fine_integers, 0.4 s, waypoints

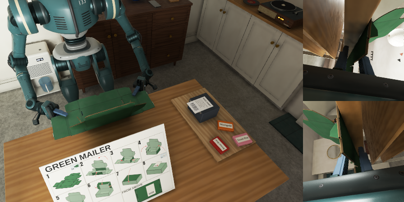R 408 -190 821, 74 68 1, 1 0 -100, 24. L 424 195 818, 68 -73 1, -1 0 100, 24. Base. Camera 1191 -118 1688, -59 33 -74, 45 89 4
40846,-18989,82057,-14684,6425,-6529,2400,42418,19458,81785,14890,5751,5946,2401,0,0,0

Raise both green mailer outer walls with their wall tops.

40795,-18998,82044,-14711,6421,-6530,0,42366,19494,81786,14934,5791,5955,1,46,-38,0
